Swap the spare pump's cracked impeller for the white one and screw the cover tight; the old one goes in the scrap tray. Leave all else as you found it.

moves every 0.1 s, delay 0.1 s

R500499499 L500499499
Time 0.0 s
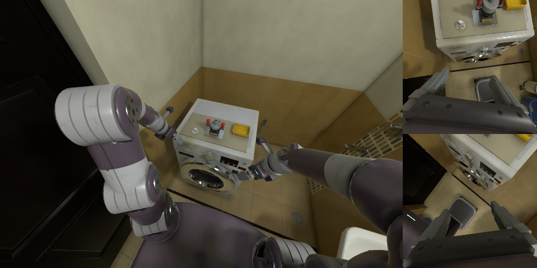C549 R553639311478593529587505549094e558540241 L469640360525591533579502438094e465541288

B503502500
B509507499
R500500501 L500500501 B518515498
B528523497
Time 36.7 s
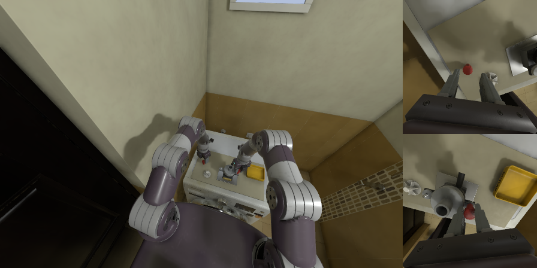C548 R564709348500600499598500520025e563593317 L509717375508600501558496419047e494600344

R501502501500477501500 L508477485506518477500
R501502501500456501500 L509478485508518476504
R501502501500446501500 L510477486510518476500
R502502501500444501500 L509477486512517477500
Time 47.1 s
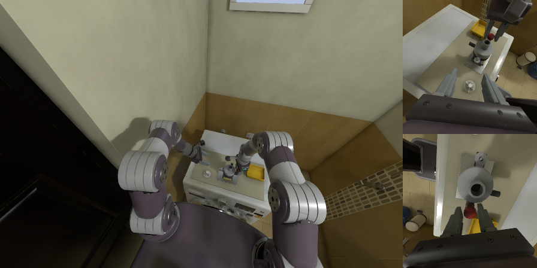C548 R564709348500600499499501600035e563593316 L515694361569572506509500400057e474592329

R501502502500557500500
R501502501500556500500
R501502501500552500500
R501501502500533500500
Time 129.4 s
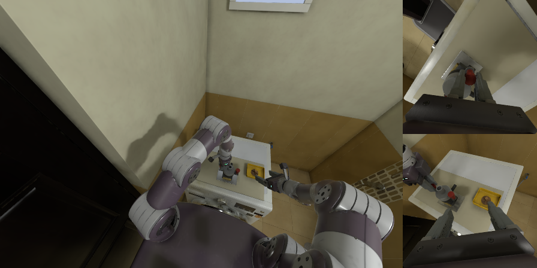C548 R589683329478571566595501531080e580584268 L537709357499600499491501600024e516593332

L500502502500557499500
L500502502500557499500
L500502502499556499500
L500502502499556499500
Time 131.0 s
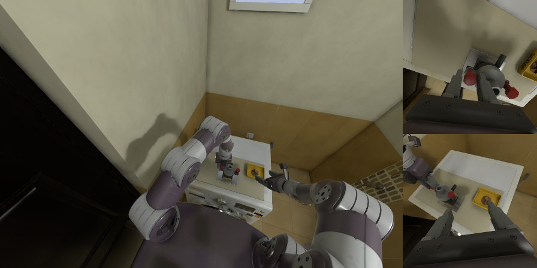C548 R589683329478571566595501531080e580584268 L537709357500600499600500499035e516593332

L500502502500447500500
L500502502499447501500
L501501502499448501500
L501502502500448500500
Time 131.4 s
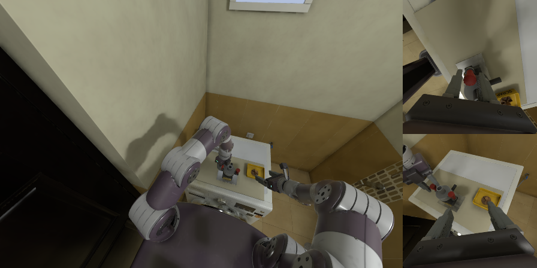C548 R589683330478571566595501531080e580584268 L537709357500600499572501569035e516593332

L501502501500448500500
L500502501500447501500
L500501502499447501500
L501502502499448500500
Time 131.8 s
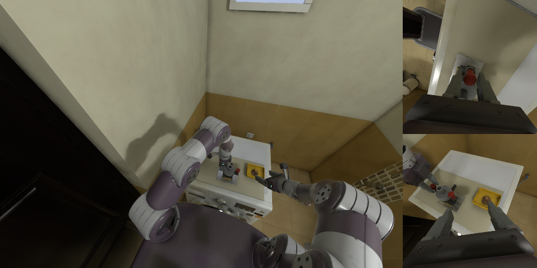C548 R589683330478571566595501531080e580584268 L537709357500600499503501600035e516593332

L501502502500448500500
L500502502500448501500
L500501502500448501500
L501501502500448500500
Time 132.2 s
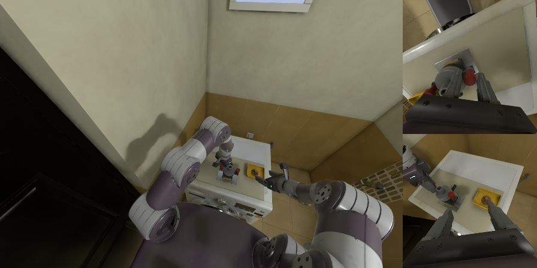C548 R589683330478571566595501531080e580584268 L537709357499600499432500574035e516593332

L501502502500447500500
L500502502499447500500
L500502502499448500500
L501502503500448500500
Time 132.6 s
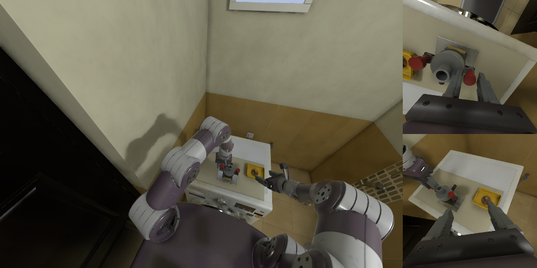C548 R589683330478571566595501531080e580584268 L537709357500600499400500505035e516593332

L501502502500448501500
L501501502500448501500
L500501502500447500500
L500502502500447500500
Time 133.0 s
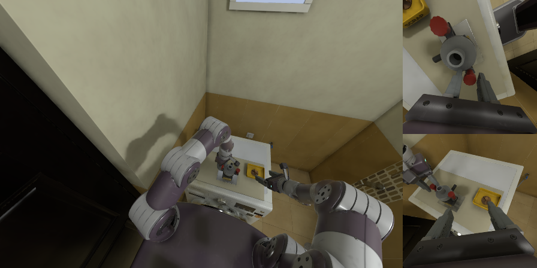C548 R589683330478571566595501531080e580584268 L537709357499600499425499434035e516593332

L500502502500448500500
L501502502500460501500
L501502501499480500500
hold
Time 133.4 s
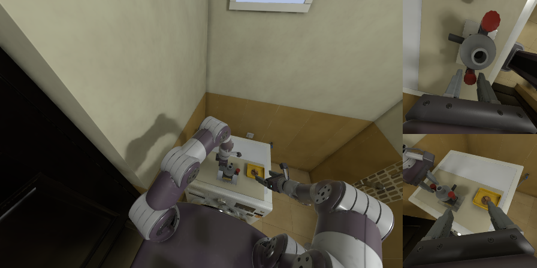C548 R589683330478571566595501531080e580584268 L537709357500600499486499401035e516593332

L500502502500500500500
hold
hold
L500502502500500500465
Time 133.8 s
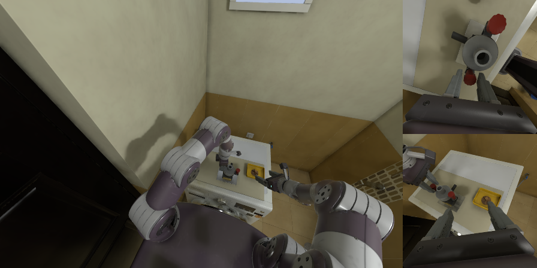C548 R589683330478571566595501531080e580584268 L537709357500600499491499400035e515593332

hold
hold
hold
L501502502500511500500
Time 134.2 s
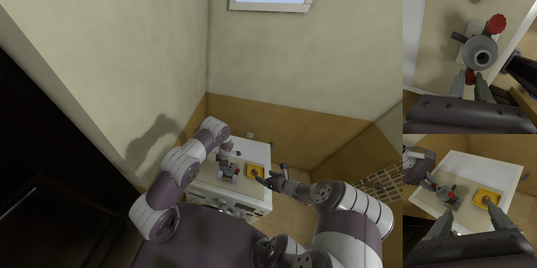C548 R589683330478571566595501531080e580584268 L537709357500600499491499400025e515593332

L501502502500532500500
L501502502500547500500
L500502502500551500500
Re495496492 L500502502500552500500e502489497
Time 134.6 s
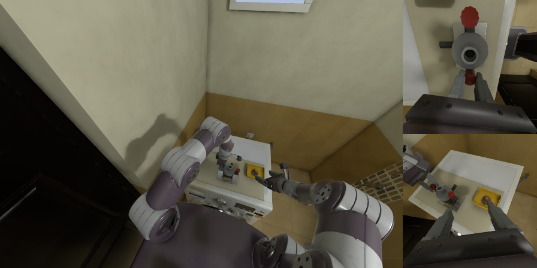C548 R589683330478571566595501531080e580584268 L538709357500600499445499417025e516593332

Re498495493 L500502502500552499500
L500502501500552499500
L500502501500552499500
L500502501500552499500
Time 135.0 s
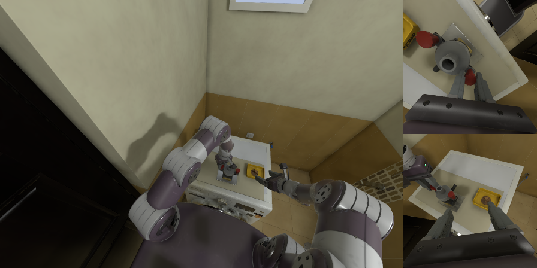C548 R589684329478571566595501531080e580584268 L537709357499600499402499478025e516593332

L500502501500552499500
L500502501500552499500
L500503501500552499500
L500503501500552499500
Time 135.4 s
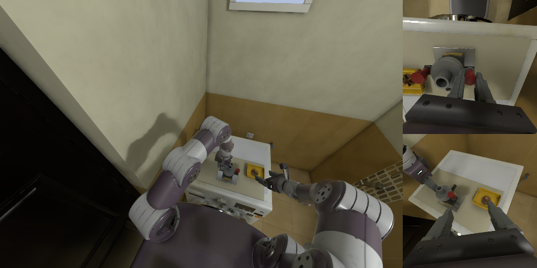C548 R589684329478571566595501531080e580584268 L537709357499600499415500552025e516593332

L500503502500553499500
L500503502500552499500
L499503502500552499500
L499503502499552499500
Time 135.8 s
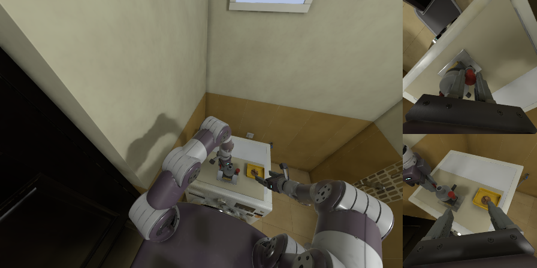C548 R589684330478571566595501531080e580584269 L537709357499600499475501597025e516593332

L499503502499552499500
L499503502500552499500
L499503502500552499500
L500503502500552499500
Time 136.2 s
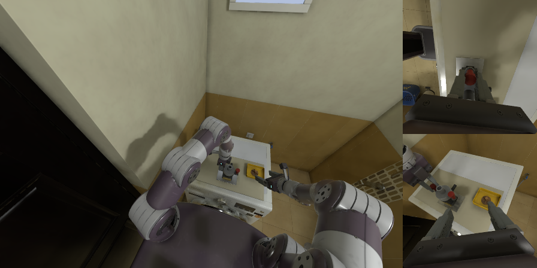C548 R589684330478571566595501531080e580584269 L537709357500600499550501587025e516593332

L500503502500552499500
L500503502500552499500
L500503503500552499500
L500503503500541500500
